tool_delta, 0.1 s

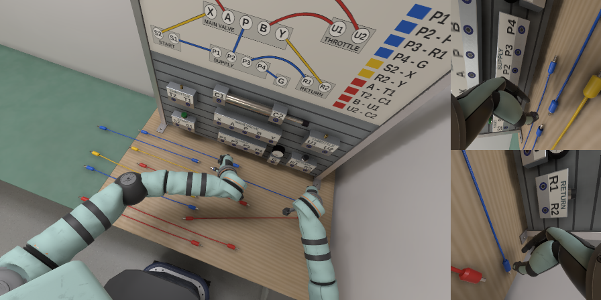R 421 754 227, 52 84 -16, 27 2 96, 13, tips 13 21 105, 13 57 105, 5 37 63. L 53 745 359, -45 84 31, -36 14 -92, 13, tips 13 -22 104, 13 -57 105, 5 -36 62. Base. Camera 809, 9 86 50, 99 -11 0

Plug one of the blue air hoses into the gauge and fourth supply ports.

R473496509503496510500t500500500i500500500m500500499 L505503504502495499499t500500500i500500500m500500500 B500500500
